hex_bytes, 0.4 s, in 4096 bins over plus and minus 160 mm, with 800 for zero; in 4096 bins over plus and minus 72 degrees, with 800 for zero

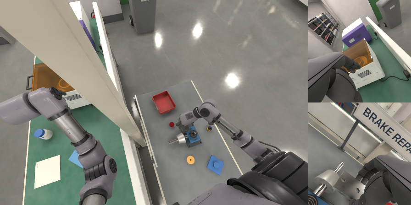R 195 796 194, -3 100 -1, -94 -3 -33, 40, tips 15 18 125, 23 74 126, 5 74 125, -12 43 56, -28 40 51. L -409 517 221, 0 100 0, 50 0 -87, 96, tips 15 12 123, 26 -105 124, 5 -106 125, -16 -106 122, -40 -102 103. Base. Head -30 66. Camera 945, 0 91 41, 100 0 0

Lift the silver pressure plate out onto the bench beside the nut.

5D59CEB06800800800BC37FC7A882380082980580081B80C800800800800800800800800800800800800000800800800800800800800800800800800800800800800800800800800800
